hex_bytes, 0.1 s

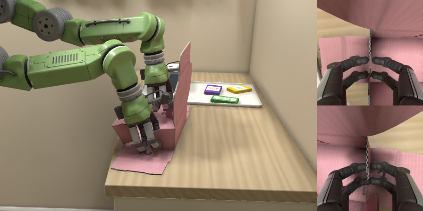R -4 473 1004, 37 93 4, -8 7 -99, 0, tips 18 -8 130, 18 6 130, -18 5 129, -18 -5 128. L 26 449 1217, 20 98 -4, -21 0 -98, 6, tips 18 11 131, 18 -11 131, -18 -11 131, -18 10 130. Base. Camera 481, 1 34 94, 100 -3 0

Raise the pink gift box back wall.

800800800800800800FFF800800800800800800800800800800800800800800800800800800FFF8007DC7EB8008387E180083C7DF8007CE7DF800800800
